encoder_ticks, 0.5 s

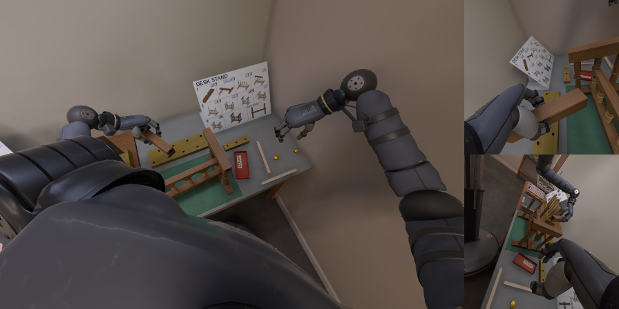R joints 56 17 -54 82 90 -91 -65, 481 2 326, -1 2 -100, -51 86 3, 47, tips 15 16 124, 23 78 125, 6 78 125, -10 40 66, -21 39 59. L joints -34 33 48 105 82 -75 -34, 298 485 232, -1 -29 -96, -99 17 -4, 27, tips 15 -26 125, 23 -68 125, 7 -68 126, -10 -42 56, -22 -41 51. Torso joints 912. Base. Head 27 62. Camera 108 30 802, 42 22 -88, 46 -89 0
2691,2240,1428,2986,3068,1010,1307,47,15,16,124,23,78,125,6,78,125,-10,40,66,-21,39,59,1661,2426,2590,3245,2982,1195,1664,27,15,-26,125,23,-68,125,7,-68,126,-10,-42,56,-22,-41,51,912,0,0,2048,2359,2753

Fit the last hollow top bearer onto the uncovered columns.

2690,2241,1428,2988,3067,1010,1308,47,16,15,124,23,78,125,5,78,125,-10,40,66,-22,39,59,1495,2336,2719,3426,3100,1073,1555,12,16,-38,122,23,-64,124,6,-62,124,-10,-43,56,-21,-41,51,912,0,0,2048,2359,2753
